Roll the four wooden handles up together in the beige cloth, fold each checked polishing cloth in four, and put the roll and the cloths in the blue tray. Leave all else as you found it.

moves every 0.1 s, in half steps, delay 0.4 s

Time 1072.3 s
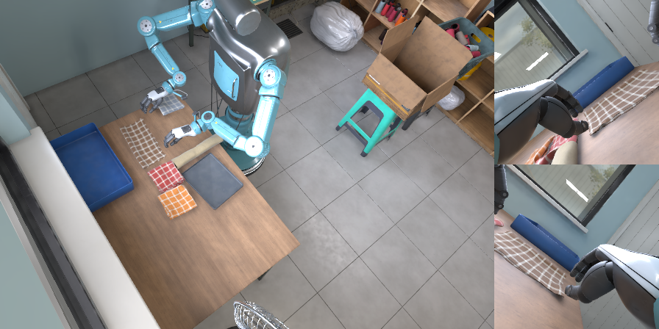C560 R423857518457580459434441454018t515530624i521564625m504563625e419801600 L454857472447580474566559546019t515470625i521437625m504437625e553819452

R498496496504494498500t500491500i500509500m500509500 L509496494500496500500t500505500i500495500m500495500
R496492495505488496500t500489500i500511500m500511500e490472508 L516490489498494499500t500504500
R494490494507484497500 L523486486497492501500
R494490494508482495500 L524484484499492502500e512490491
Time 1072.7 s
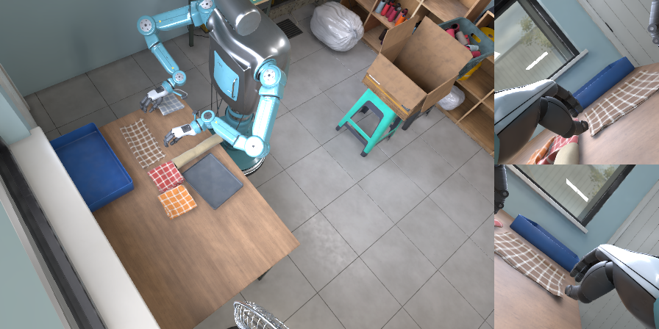C560 R423857518457581459434441453020t515529624i521564625m504564625e419801600 L454857472447580474566559546020t515471625i521436625m504436625e553819452

R495490492508480495500 L525484482499492502500
R496488491508480495500 L528484482497490501500
R496488488509478494500 L531484479498490499500
R494488487509476494500 L534484479498490499500
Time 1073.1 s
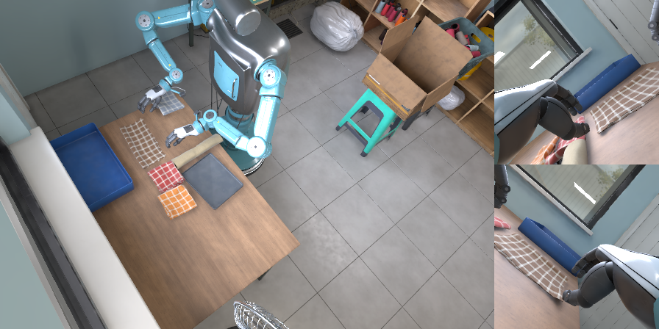C560 R422856516464584459438445444041t515519624i521575625m504575625e417795603 L459854469448580470563560549028t515475625i521432625m504432625e556818450

R493490484510474495500 L538486476497488501500
R494492482511474493500e495458504 L541486475497488501500
R495494481511472493500e497458498 L543490472496488500500
R496496479512470496500e498462492 L546494470496486500500
